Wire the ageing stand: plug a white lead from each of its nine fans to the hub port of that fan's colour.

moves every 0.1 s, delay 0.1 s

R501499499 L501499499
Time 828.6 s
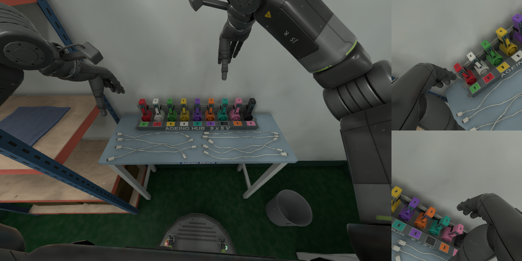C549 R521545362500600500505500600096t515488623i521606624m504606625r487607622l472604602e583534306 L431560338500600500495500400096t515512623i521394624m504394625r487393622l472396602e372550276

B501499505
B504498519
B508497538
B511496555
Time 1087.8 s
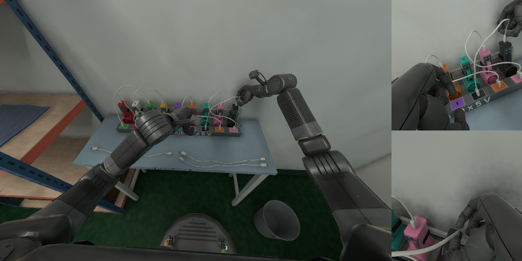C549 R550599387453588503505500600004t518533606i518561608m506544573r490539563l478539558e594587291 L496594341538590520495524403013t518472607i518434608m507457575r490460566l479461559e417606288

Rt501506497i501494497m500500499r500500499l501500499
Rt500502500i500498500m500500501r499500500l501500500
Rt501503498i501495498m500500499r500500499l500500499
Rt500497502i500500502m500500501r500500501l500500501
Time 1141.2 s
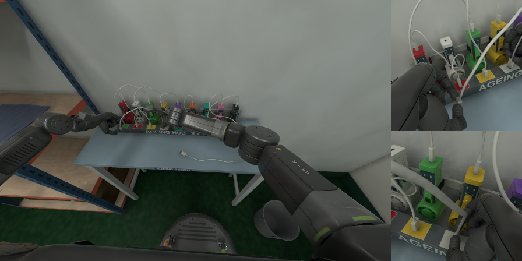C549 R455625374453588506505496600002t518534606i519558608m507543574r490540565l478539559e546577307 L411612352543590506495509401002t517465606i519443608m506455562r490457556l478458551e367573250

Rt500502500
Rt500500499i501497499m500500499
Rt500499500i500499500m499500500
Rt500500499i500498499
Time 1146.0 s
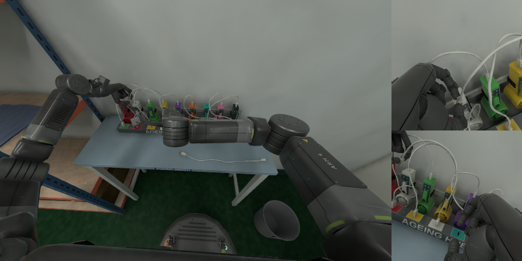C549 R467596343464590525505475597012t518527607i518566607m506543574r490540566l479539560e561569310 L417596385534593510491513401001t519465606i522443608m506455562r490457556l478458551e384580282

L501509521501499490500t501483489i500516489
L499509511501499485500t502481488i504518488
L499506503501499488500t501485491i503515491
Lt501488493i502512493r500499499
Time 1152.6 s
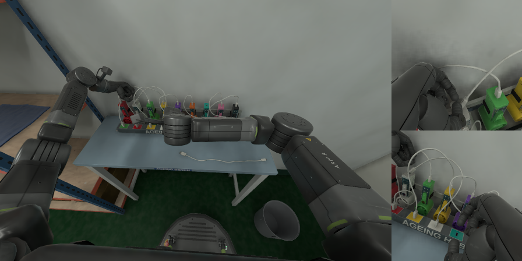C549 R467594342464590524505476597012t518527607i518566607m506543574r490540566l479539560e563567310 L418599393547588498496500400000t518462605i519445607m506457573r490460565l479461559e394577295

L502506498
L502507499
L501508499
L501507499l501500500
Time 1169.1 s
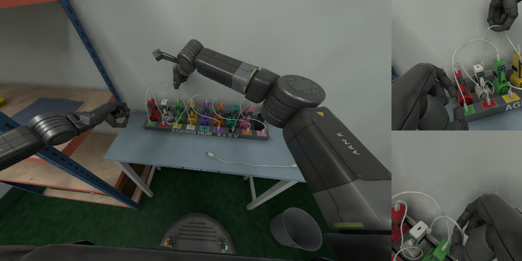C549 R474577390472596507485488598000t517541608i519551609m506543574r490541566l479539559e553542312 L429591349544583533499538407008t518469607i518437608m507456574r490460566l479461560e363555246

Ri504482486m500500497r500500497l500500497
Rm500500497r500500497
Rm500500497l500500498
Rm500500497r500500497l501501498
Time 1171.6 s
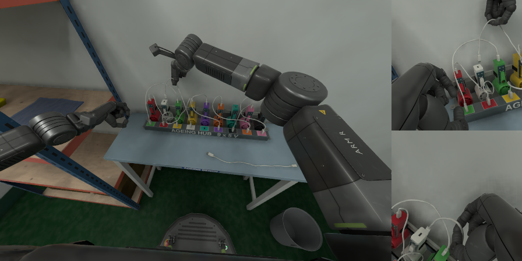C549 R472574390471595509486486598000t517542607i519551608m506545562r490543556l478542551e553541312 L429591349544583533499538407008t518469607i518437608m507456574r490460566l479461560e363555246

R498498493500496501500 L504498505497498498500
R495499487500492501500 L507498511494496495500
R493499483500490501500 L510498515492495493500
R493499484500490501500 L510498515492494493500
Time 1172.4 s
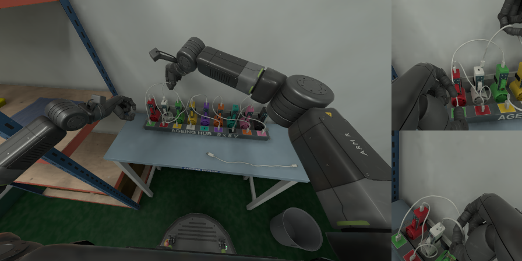C549 R468574381468595503467486593000t517542607i519551608m506545562r490543556l478542551e557543312 L434590357553581525513521403008t518469607i518437608m507456574r490460566l479461560e369575256

R498499483500492501500 L501498499
R498498485500493501500
R499499490500495501500
hold
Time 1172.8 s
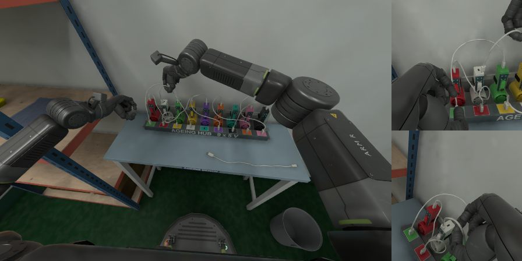C549 R467574375467594499458486590000t517542607i519551608m506545562r490543556l478542551e561544312 L434590358553581525514520403008t518469607i518437608m507456574r490460566l479461560e370576258

R501499498
hold
hold
hold
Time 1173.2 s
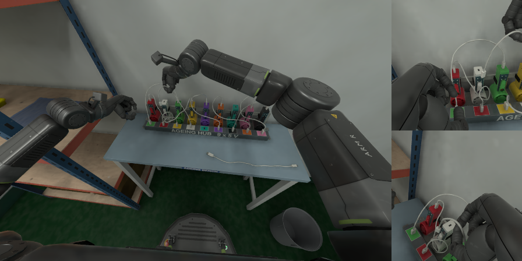C549 R467574374466594499457486589000t517542607i519551608m506545562r490543556l478542551e561544312 L434590358553581525514520403008t518469607i518437608m507456574r490460566l479461560e370576258

hold
hold
L501498498
hold
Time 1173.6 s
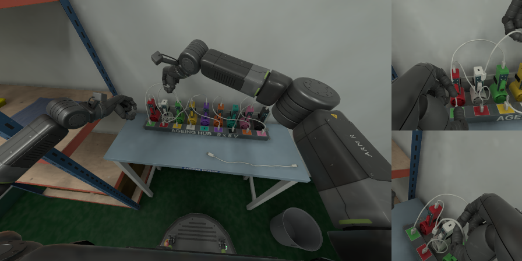C549 R467574374466594499457486589000t517542607i519551608m506545562r490543556l478542551e561544312 L434590358553581525514520403008t518469607i518437608m507456574r490460566l479461560e370576258

hold
hold
hold
hold
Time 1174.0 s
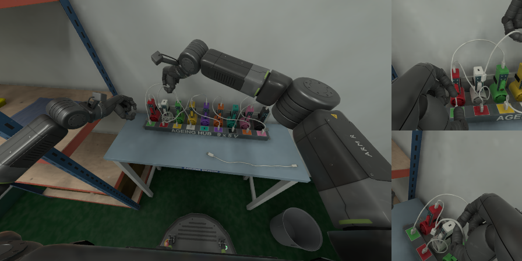C549 R467574374466594499457486589000t517542607i519551608m506545562r490543556l478542551e561544312 L434590357553581525514520403008t518469607i518437608m507456574r490460566l479461560e370576258

hold
hold
hold
hold
hold
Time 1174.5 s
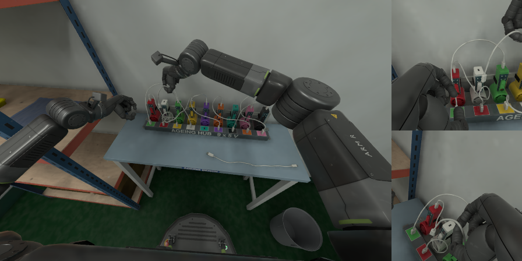C549 R467574374466594499457486589000t517542607i519551608m506545562r490543556l478542551e561544312 L434590357553581525514520403008t518469607i518437608m507456574r490460566l479461560e370576258

hold
hold
hold
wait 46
R501498493500493499500 L505502503498507500500t500501500i500498500
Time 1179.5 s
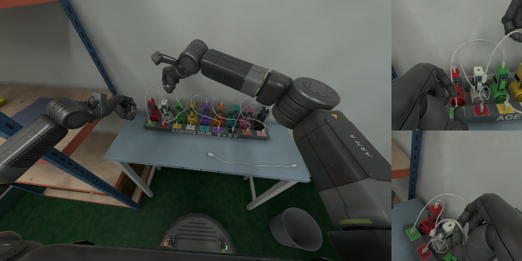C549 R467574374466594499457486589000t517542607i519551608m506545562r490543556l478542551e561544312 L434590357553581525514520403008t518469607i518437608m507456574r490460566l479461560e370576258

R502498487500487498500 L509505507497514500500
R503498484500483497500 L511506510496518500500
R504499484500483497500 L511506509496518500500t500501500i499499500
R504498485500484498500 L511506509496519500500
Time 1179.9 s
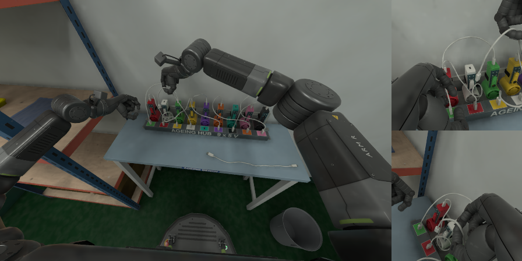C549 R467574370469595494445487582000t517542607i519551608m506545562r490543556l478542551e563545312 L437592360556582513499517401009t518470606i518436608m507456574r490460566l479461560e372578263

R505498486500485498500 L511506509496519500500
R505498486500485498500 L511505508495519500500
R505499487500486499500 L511505508495518501500
R504499491500491500500 L511506508496518501500
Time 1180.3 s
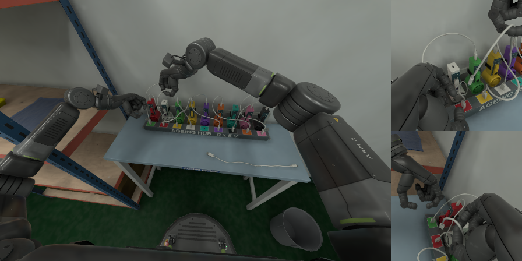C549 R469574365474596488428489568000t517542607i519551608m506545562r490543556l478542551e564547312 L441595363557582493473510404010t518471606i517435608m507456574r490460566l479461560e379581273

L511505508497517500500
L507502504498511500500
L503500501
hold
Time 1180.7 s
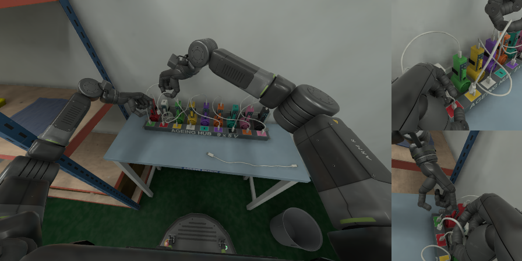C550 R470574362475596486423489562000t517542607i519551608m506545562r490543556l478542551e564548312 L444597365554581476453506412010t518471606i517435608m507456574r490460566l479461560e387582284

L500499498500500500500
hold
hold
hold
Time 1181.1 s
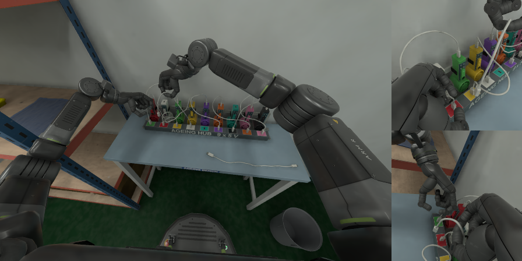C549 R470574362475596486423489562000t517542607i519551608m506545562r490543556l478542551e564548312 L444597365554581476452506412010t518471606i517435608m507456574r490460566l479461560e387582284

hold
hold
hold
hold
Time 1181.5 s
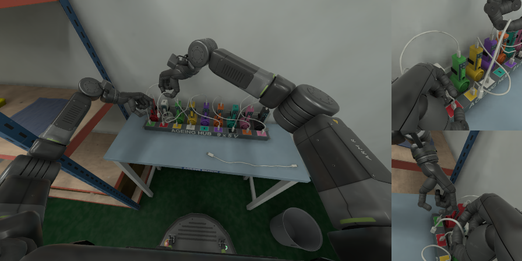C549 R470574362475596486423489562000t517542607i519551608m506545562r490543556l478542551e564548312 L444597365553581476452505412010t518471606i517435608m507456574r490460566l479461560e387582284

hold
hold
hold
L508500499502503507500
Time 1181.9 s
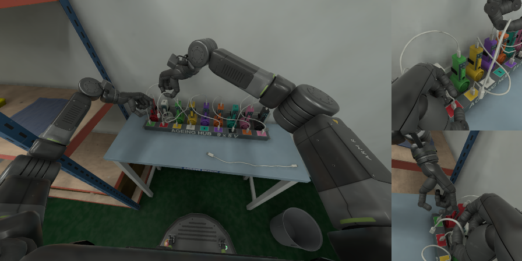C549 R470574362475596486423489562000t517542607i519551608m506545562r490543556l478542551e564548312 L444597365553581476452505412010t518471606i517435608m507456574r490460566l479461560e387582284

L514502498505506513500
L518502498506507515500
L517502497505506514500
L516501496504506512500
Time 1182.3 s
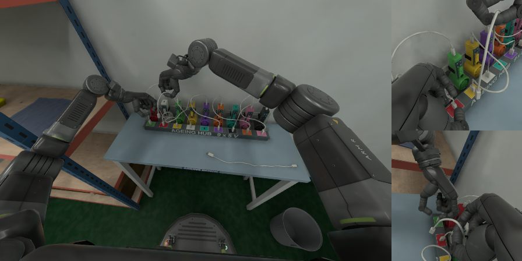C549 R470574362475596486423489562000t517542607i519551608m506545562r490543556l478542551e564548312 L448599365540589477446503416010t518471606i517435608m507456574r490460566l479461560e389581287

L514501495504505510500
L513501495503503507500
L511500494
L510499493500501501500
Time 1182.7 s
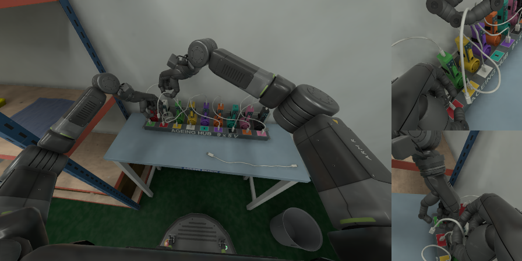C549 R470574362475596486423489562000t517542607i519551608m506545562r490543556l478542551e564548312 L453600364526594479441499420010t518471606i517435608m507456574r490460566l479461560e391580290

L508499493
L506500495
hold
hold
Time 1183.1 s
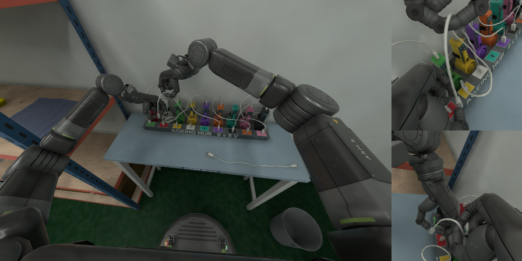C549 R469574362475596486423489562000t517542607i519551608m506545562r490543556l478542551e564548312 L456600362525595479440498420010t518471606i517435608m507456574r490460566l479461560e391580290

hold
L501498498500502500500
L502498498499505500500t500497500i500503500
Lt500495500i501505500
Li501505500
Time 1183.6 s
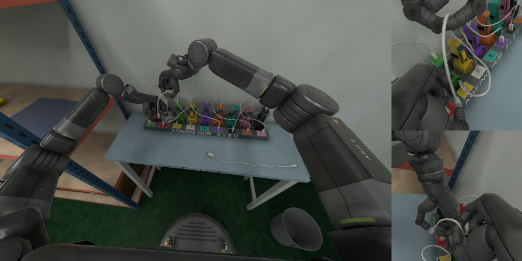C549 R469574362475596486423489562000t517542607i519551608m506545562r490543556l478542551e564548312 L456600361524595478438498422010t518470606i517435608m507456574r490460566l479461560e392580291

Li501505500
Li501505500
Lt500499500i500505500
Lt500500498i500503498
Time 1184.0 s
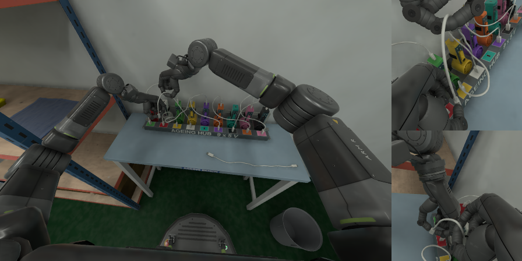C549 R469574362475596486423489562000t517542607i519551608m506545562r490543556l478542551e564548312 L456600361524594477436497423002t518466607i519441608m507456574r490460566l479461560e392580291

Lt501492495i501508494m500500498r500500498l500500498
Lt502485491i503513490m500500497r500500497
Lt502484491i503514490m500500497l501500497
Lt502482490i504516490m500500497r500500497l501499497
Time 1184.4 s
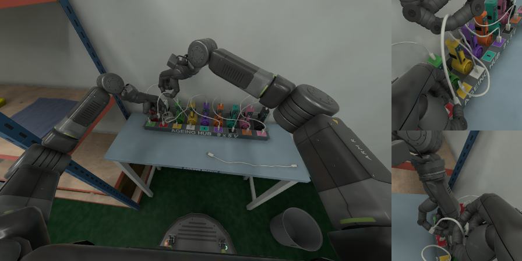C549 R470574362475596486423489562000t517542607i519551608m506545562r490543556l478542551e564548312 L456600361524594477437497423001t518466606i519443607m507456573r490460564l479461558e392580291

Li503517490m500500497r500500497
Lm500500497l501500498
Li504517489m500500497r500500497l500500498
hold
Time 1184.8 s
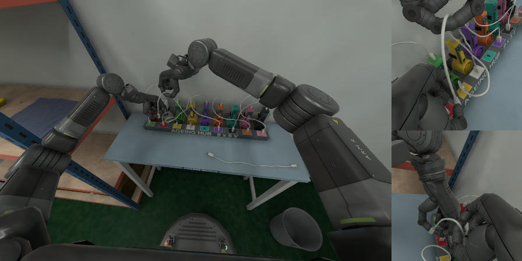C549 R470574362475596486423489562000t517542607i519551608m506545562r490543556l478542551e564548312 L456600361524594477437497423001t518465606i519444608m507456568r490460561l479460555e392580291

Lm500500497r500499497l500500498
hold
Lm500500497r500499498l500499498
Rt503516490i503486490m500500501r500500501l500500501
R501500498t501499502i500502501m500499505r500500503l501499503
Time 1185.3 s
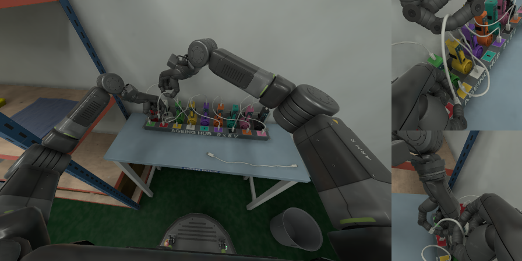C549 R470574362475596486423489562000t517542607i519551608m506545562r490543556l478542551e564548312 L456600361524594477437497423001t518466606i518444608m507456565r490459557l479460552e392580291

Rt498479507i497522507m500499509r500498508l501498507 Lm500499499r499499499l500499499
R501501499500500499500t496471507i496529507m500499509r500499506l500498505
Rt498474505i496529505m500499507
R501501499t500485501i498516501r500500502l500500502 Li504517488m500499499r500498499
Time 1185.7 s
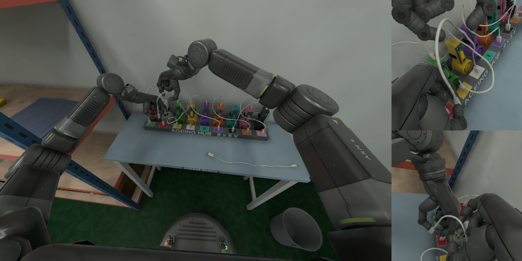C549 R469575362476596486423490562022t514521614i516573615m507544571r490541563l479540557e564548312 L456600361524594477437497423001t518466606i518444608m507455563r490458556l478458551e392580291

Rt500493500r500500502
R502501499
R501501499r500500502l500500502e500498500
R501501499t501500500r500499501
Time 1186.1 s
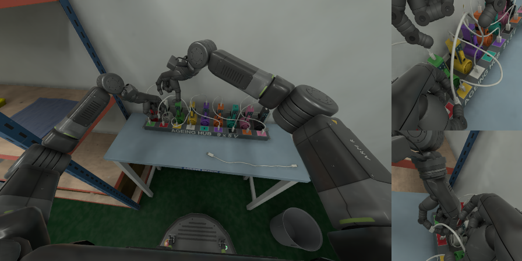C549 R470575362476596486423490562038t514511614i515583615m507543574r490541565l479540558e564549312 L456600361524594477437497423002t518466606i518444608m507455562r490457556l478458551e392580291

R501500499t501500500r500499501
R501500499
R501501499
hold
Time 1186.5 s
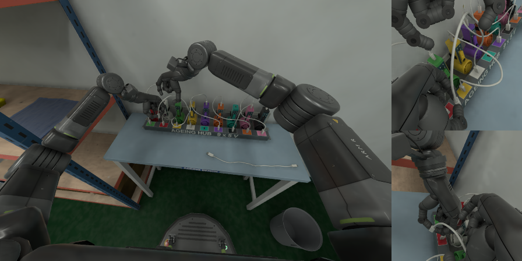C549 R470576362476596486423490562038t515511614i515583615m507543574r490540566l478540560e564548312 L456600361524594477437497423002t518466606i518444608m507455562r490457556l478458551e392580291

R501501499
hold
R502497498500499500500
R503490497
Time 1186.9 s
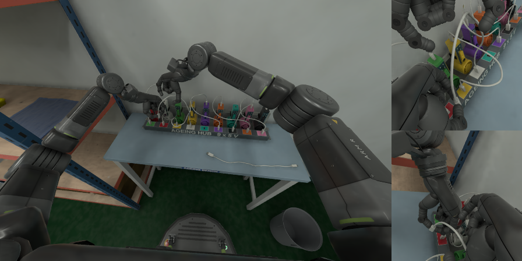C549 R470577363476596486422490562038t515511614i515583615m507543574r490540566l478540560e564548312 L456600361524594477437497423002t518466606i518444608m507455562r490457556l478458551e392580291

R505483496500501501500
R506481494500502501500
R508481491500504502500
R510480490501506503500
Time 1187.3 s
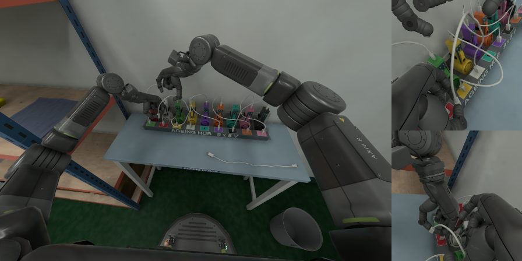C549 R471571361475596486423489563038t515511614i515583615m507543574r490540566l478540560e566546312 L456600361524594477437497423002t518466606i518444608m507455562r490457556l478458551e392580291

R512480489501508504500
R513480487501510506500
R511485488500509505500
R506491492500505503500
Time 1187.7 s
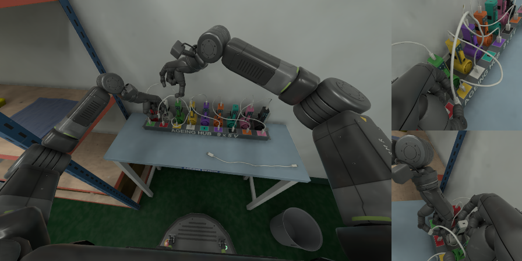C549 R475563357468594491432484572038t515511614i515583615m507543574r490540566l478540560e574543310 L456600361524594477437497423002t518466606i518444608m507455562r490457556l478458551e392580291

R502497497
hold
hold
R510509491507503501500t500502496i500497496e519502494 L500495504503493500500
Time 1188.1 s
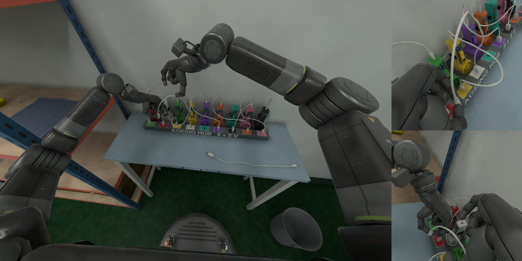C549 R476562356466594492435483574038t515511614i515583615m507543574r490540566l478540560e577543309 L456600361524594477437497423002t518466606i518444608m507455562r490457556l478458551e392580291

R519518482512507503500t501508492i501492492 L499491510505487499500
R522521477510510503500t502511493i502488493 L499489512507483499500
R518518480505513503500t502511496i502489497 L499490513507483500500
R514517485501515503500t502510499i501494500 L498491517507482500500
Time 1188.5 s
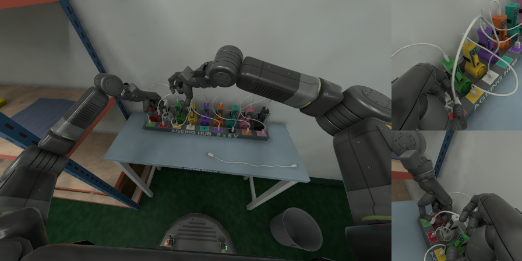C549 R482569351463593507443472577024t516519607i516574608m507543574r490540566l478540560e587545306 L455598366528595488451504413002t518466606i518444608m507455562r490457556l478458551e390580290

R513517487498517503500t500502500i500495500 L498493522506482500500
R513517489496519503500 L500495525506483500500
R514518490496519503500 L501497528506485500500
R514520492497519502500t500502500e501512499 L502498531506486500500
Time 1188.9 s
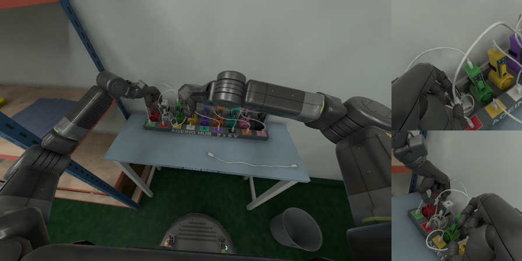C549 R487576346462591514465472589017t517523607i517568608m507543574r490540566l478540560e592551304 L455596376529596503473511404002t518466606i518444608m507455562r490457556l478458551e392580291

R514522493497519502500i500499500e498512500 L503500533506487500500
R513523495498519502500t501504500 L503503532505489500500
R513525496498519502500t500500499i500497499 L503507530504491500500
R513524497499519501500t501503498i501495498m500500498r500500498l501500498 L502508523
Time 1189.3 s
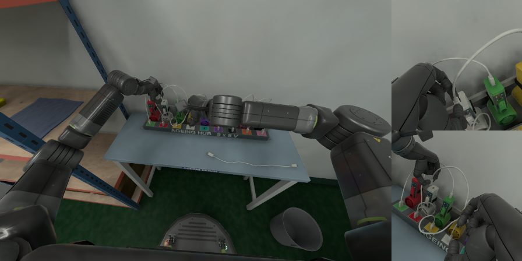C549 R492586344463591520491475596014t517526607i517567608m507543574r490540566l478540560e592557303 L455596390528595514489518402002t518466606i518444608m507455562r490457556l478458551e398581296

R513523497499518501500t500500499i500499499m500500501r499500500l501500500 L502509515501498501500
R509516497499512501500t500501500i499502500r500500501 L501506506501499501500
R504506498500505500500i500503501 L501501501t502481489i504518488
Ri500502501 Le498497500
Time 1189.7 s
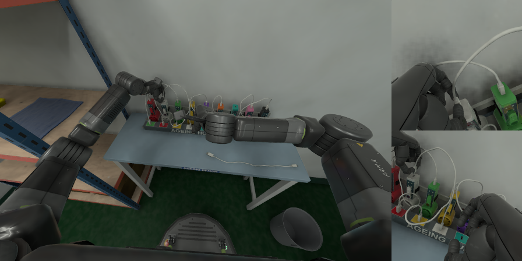C549 R497594344466590526511476596012t517527606i517566607m507543574r490540566l479539559e589564303 L456600396527595517493519402002t518466606i518444608m507455562r490457556l478458551e403582298

hold
hold
R500499499
L500501500500499500500
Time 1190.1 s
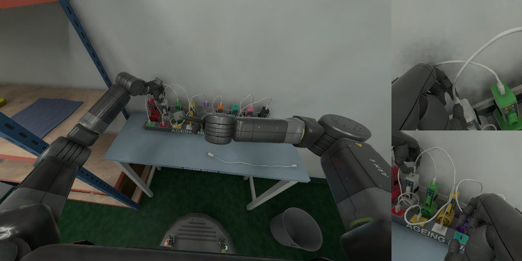C549 R497594344467591527511476596012t517527606i518567608m507543575r490540566l479539560e589564303 L456600396527595517493520402002t518465606i519444609m507455562r490457556l478458551e402581298

L500503501501498499500
L500505501501498499500
L500504500
L501503499
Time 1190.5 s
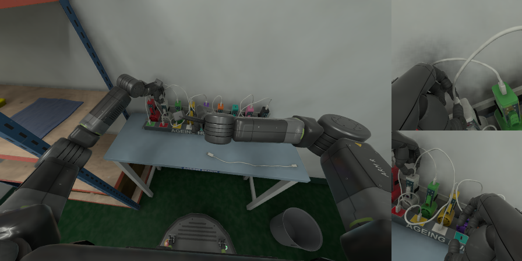C549 R496594344467591526511476596012t517527606i518567608m507543575r490540566l479539560e589564303 L455602396527594518495520402002t518465606i519444609m507455562r490457556l478458551e402582298

L502501497
L501501496
L500501496
L499502498497500498500
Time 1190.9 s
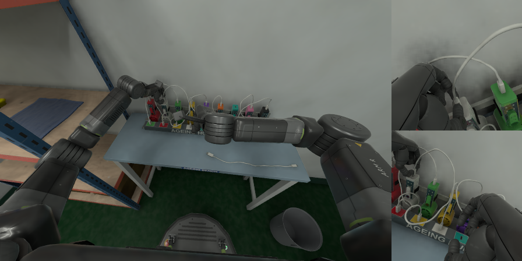C549 R496594344467591527511476596012t517527606i518567608m507543575r490540566l479539560e589564304 L455602396527594519495521402002t518465606i519443609m507455562r490457556l478458551e402583298

L499503501492500494500
L499505502489501492500
L499507502489501492500
L500508501492501494500
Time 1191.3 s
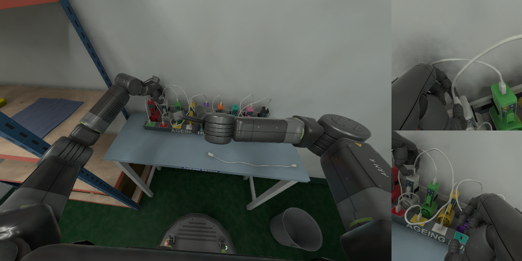C549 R496594344467591527511476596012t517527606i518567608m507543575r490540566l479539560e589564304 L455603396535593509496511401002t518465606i519443609m507455562r490457556l478458551e403582299

hold
hold
hold
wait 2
L502505499
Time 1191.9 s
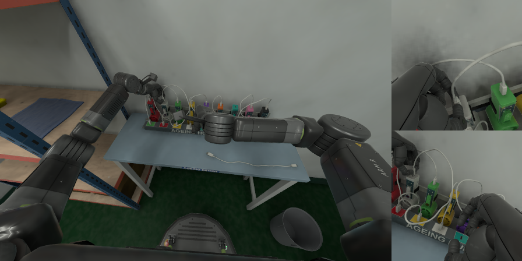C549 R496594344467591527511476596012t517527606i518567608m507543575r490540566l479539560e589564304 L455603397539592505496507400002t518465606i519443609m507455562r490457556l478458551e405581301

hold
L502507499
L501509499
L501511499
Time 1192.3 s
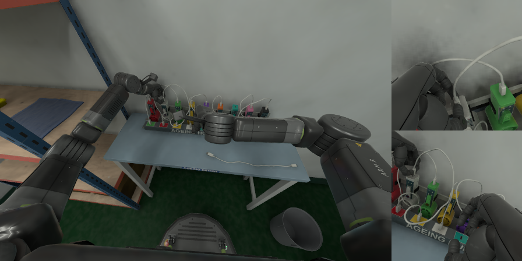C549 R496594344467591527511476596012t517527606i518567608m507543575r490540566l479539560e589564304 L455603397539592505496507400002t518465606i519443608m507455562r490457556l478458551e405581301

L501512499
L501512499
hold
hold
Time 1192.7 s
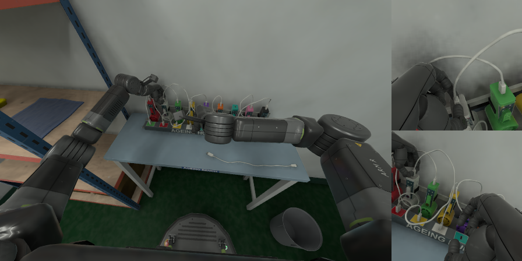C549 R496594344467591527511476596012t517527606i518567608m507543575r490540566l479539560e589564304 L455604397539592505496507400002t518466606i519443608m507455562r490457556l478458551e405582301

L501504499
L501499499
L501498499500500500500t501486493i503513491m500501503r500501502l500501501
Lt500495497i501503496m500501506r500503504l501501503
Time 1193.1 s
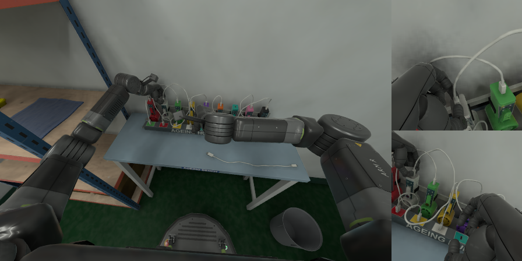C549 R496594344467591526511476596012t517527606i518567608m507543575r490540566l479539560e589564304 L455604396538592504496506400002t518465606i519444609m507455562r490457556l478458551e405581300

Lt500502500i500495499m500502509r500503510l501502507
Lt499503501i499494500m500501506l501501505
Lt500503501i499494500l500501504
R504500498t500502500i500497500 L500498500t499503501i499496500m499500504l500500504
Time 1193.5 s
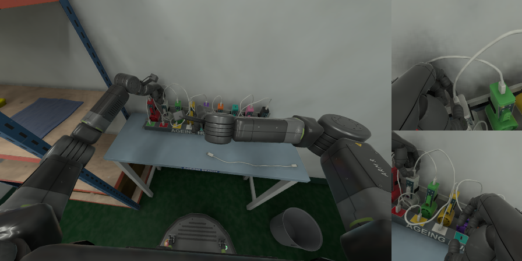C549 R496594344467591527511476596012t517527606i518567608m507543575r490540566l479539560e589564304 L455604396539592505496507400005t517467606i518439608m507457571r490460565l479460557e405582300

R521505495499500498500t500505500i500495500e519498491 L496490500498502504500t500506501i500495500m499500502l500500504
R540510491497499496500e534495482 L492481498496505509500t500505500m500500502l500500504
R552513490497499495500t500501500i500499500e544495474 L490477488496505510500i500498500m500500501
R553514489497499495500t501505498i501494497m500500498r500500498l500500498e546498469 L491480476497504507500
